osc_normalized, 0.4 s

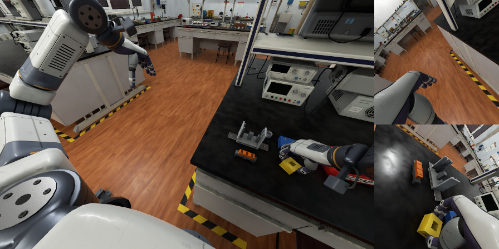R 494 -206 32, 16 -13 -98, 63 78 0, 38, tips 15 19 124, 24 72 125, 6 72 125, -9 40 60, -20 39 55. L 467 392 242, 0 0 -100, -100 0 0, 96, tips 15 12 123, 21 -106 124, 4 -106 125, -13 -107 122, -28 -104 102. Base. Camera 124 36 448, 64 32 -70, 44 -90 0

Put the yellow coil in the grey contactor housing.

[0.032, 0.080, 0.295, 0.001, 0.000, -0.022, 0.51, 0.000, 0.000, 0.000, 0.000, 0.000, 0.000, 0.000, 0.000, 0.000, -0.003, 0.002, -0.010, -0.004, 0.000, -0.012, 0.000, 0.000, 0.000, 0.000, 0.000, 0.000, -1.00, 0.000, 0.000, 0.000, 0.000, 0.000, 0.000, 0.000, 0.000, 0.000, 0.000, 0.000, 0.000, 0.000, 0.000, 0.000, 0.000, 0.000, 0.000]
